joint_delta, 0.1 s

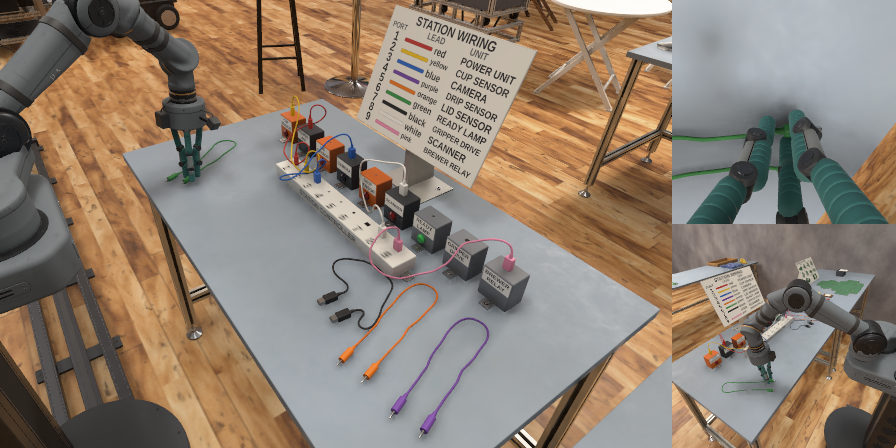R joints -75 53 52 85 -17 59 -154, 468 299 22, -11 -6 -99, -31 -95 9, 17. Torso joints 754. Base. Camera 180 -791 694, 45 65 -62, 82 -57 0

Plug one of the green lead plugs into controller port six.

R502504438525474527502483 B500500500
